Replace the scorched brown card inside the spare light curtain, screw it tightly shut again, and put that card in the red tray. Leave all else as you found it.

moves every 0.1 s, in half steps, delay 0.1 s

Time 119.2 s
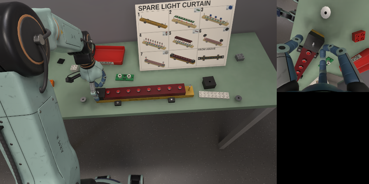C557 R445663367500600500496500600040t500434647i507505646m492504647e450540303

R499516497
hold
R500500500
hold
Rt500512500i496498500m504498500
hold
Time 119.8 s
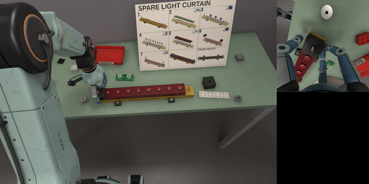C557 R445667366500600500496500600040t500434647i507504647m492504647e450541306

Rt500510500
Rt500504500i496498497m505498497
Rt500510500i489493493m512494493
R500500500t500516499i483490488m518490488
R500498500t500518499i481489486m519489486
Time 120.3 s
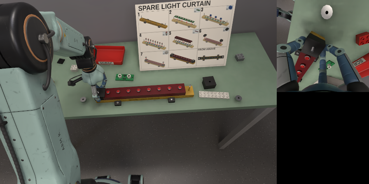C557 R445667366500600500496500600031t500443647i506503647m494503647e450541306

R500486500i480489486m519489486
R500472500t500518499
R500460500
R500452500
R500448500
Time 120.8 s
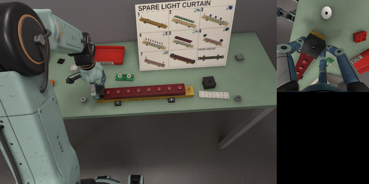C557 R445662366500600500496500600029t500444647i505503647m495503647e450539302

R499450502
R499448514
R496448531
R491470555
R488494579
